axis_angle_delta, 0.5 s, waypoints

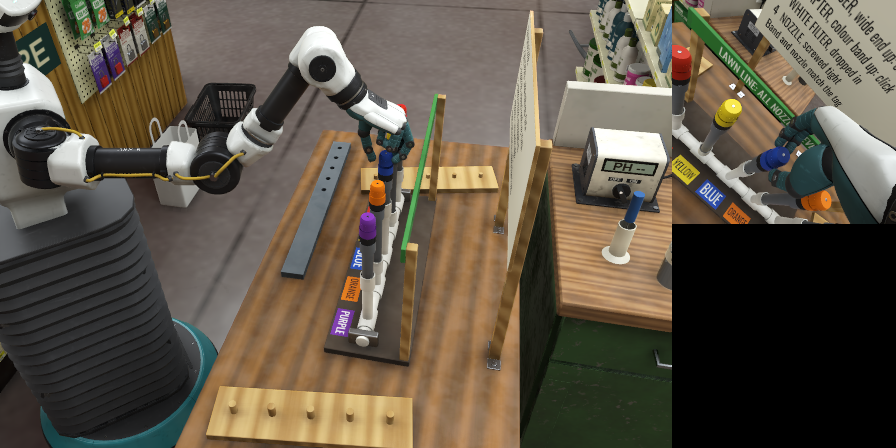R 590 -530 297, -1 0 -100, 87 -49 0, 27, tips 14 27 125, 24 70 126, 6 69 126, -10 43 56, -22 42 51. Base. Camera 89 -1279 906, 35 67 -65, 87 -49 -3

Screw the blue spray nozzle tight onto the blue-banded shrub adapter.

position: 1.0 -2.3 0.0; rotation: 0.07 0.06 1.00 1.5; gripper: 3.0; thumb: 0.1 -0.2 -0.1; index: 0.0 0.0 0.0; middle: 0.0 -0.1 -0.1; ring: 0.0 -0.2 0.8; little: 0.0 -0.2 0.6
base: 0.0 0.0 0.0
